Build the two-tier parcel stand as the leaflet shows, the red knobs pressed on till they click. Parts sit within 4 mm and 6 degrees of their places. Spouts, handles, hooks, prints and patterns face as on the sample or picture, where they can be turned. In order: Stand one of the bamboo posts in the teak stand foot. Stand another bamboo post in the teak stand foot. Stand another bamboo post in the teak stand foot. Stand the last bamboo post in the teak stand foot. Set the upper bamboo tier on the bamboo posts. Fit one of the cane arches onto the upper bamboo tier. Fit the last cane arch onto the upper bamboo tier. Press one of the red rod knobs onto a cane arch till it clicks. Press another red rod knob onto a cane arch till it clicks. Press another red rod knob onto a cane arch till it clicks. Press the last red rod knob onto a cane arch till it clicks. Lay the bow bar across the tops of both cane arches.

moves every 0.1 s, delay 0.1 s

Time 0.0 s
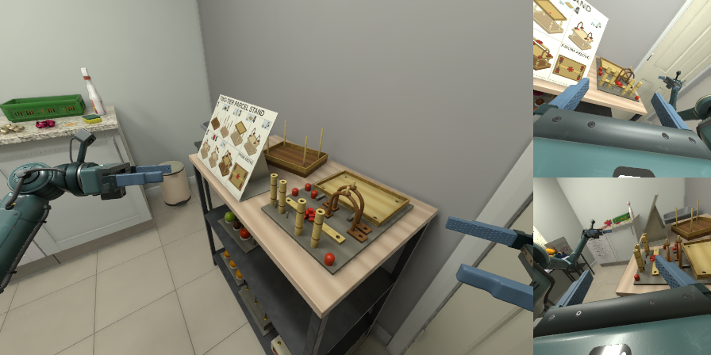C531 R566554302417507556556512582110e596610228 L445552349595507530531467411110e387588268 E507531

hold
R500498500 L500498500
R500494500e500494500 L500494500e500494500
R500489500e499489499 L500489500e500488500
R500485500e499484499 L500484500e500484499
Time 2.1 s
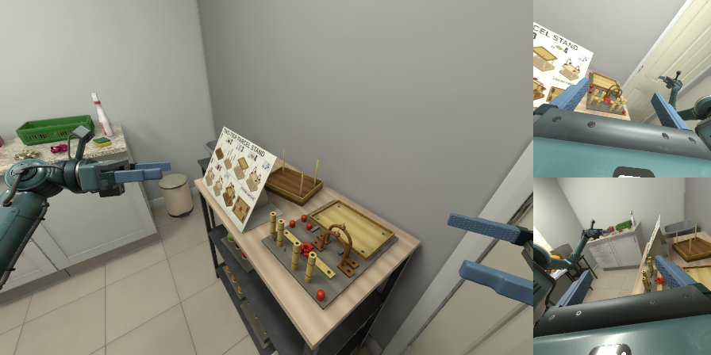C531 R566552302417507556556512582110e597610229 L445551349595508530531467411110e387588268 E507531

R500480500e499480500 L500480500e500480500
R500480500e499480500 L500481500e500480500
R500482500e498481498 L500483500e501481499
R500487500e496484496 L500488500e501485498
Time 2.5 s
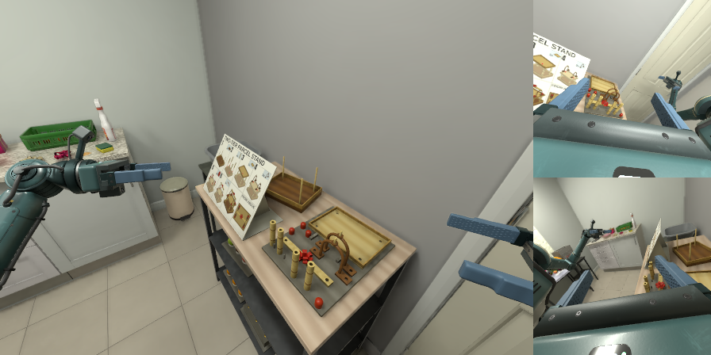C531 R566552302417507556556512582110e597611228 L445551349595508530531467411110e387588268 E507531

R500494500e497491498 L500493500e501491498
hold
hold
hold
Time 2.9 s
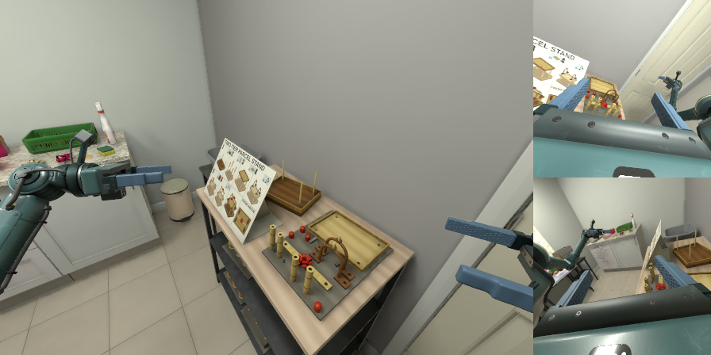C531 R566554302417507556556512582110e596610227 L445553349595507530531467411110e387588268 E507531

hold
hold
R500499500 B500501499
B500503495
B500505490
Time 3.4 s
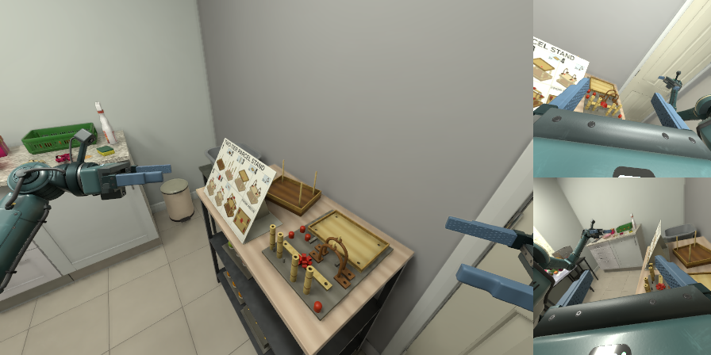C531 R566554302417507556556512582110e596610228 L445552349595507530531467411110e387588267 E507531

B501509485
B501512479
B501515473
B502518468
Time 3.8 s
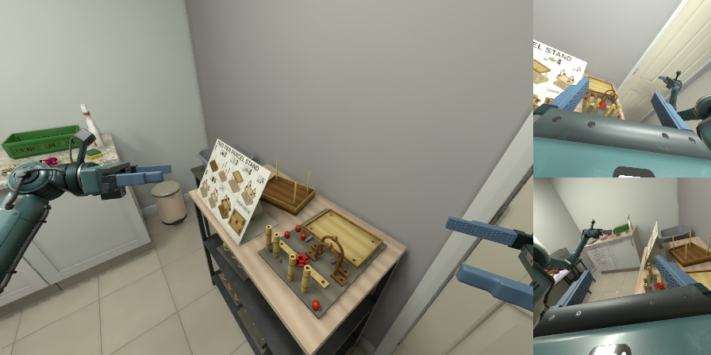C531 R566554302417507556556512582110e597610228 L445552349595507530531467411110e387587266 E507531

B502521464
B502523459
B502525454
B503528450
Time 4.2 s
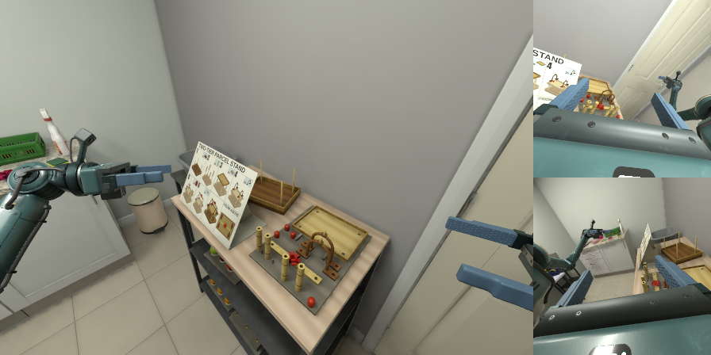C531 R566554302417507556556512582110e597610229 L445552349595507530531467411110e388588265 E507531

B504530447
B504532444
B504533441
B504535438
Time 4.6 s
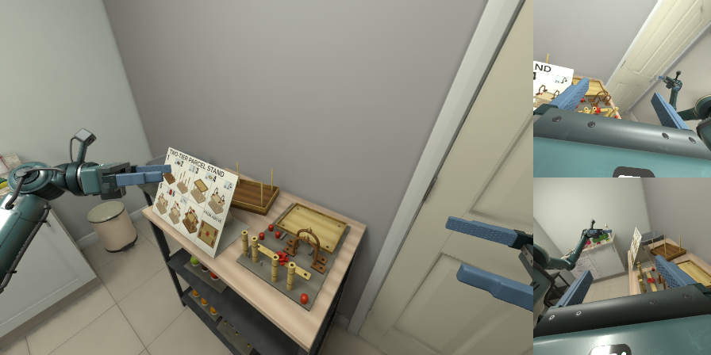C531 R566554302417507556556512582110e598610229 L445552349595507530531467411110e388587265 E507531

B504536436
B504537435
B504537433
B505538432
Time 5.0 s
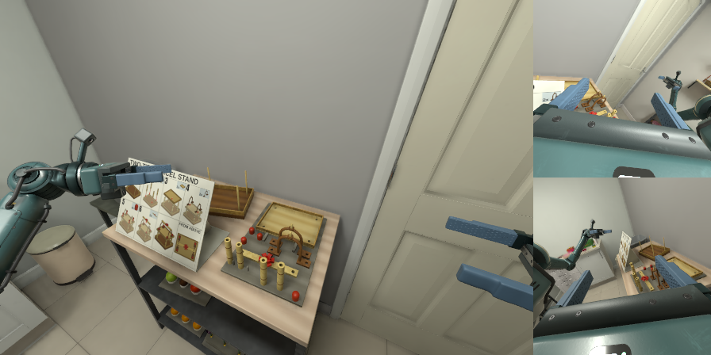C531 R566554302417507556556512582110e598610230 L445552349595507530531467411110e388587265 E507531

B505538432
B505538432
B504538433
B504537434
